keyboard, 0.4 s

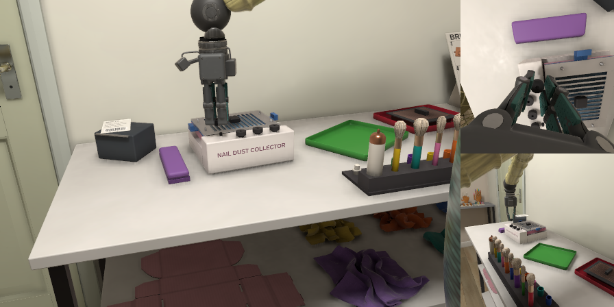R -42 254 891, 0 100 0, 11 0 99, 22. Base. Camera 387, -2 37 93, 100 4 0

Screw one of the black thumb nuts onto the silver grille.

> a9 f1 w13 q44 x3
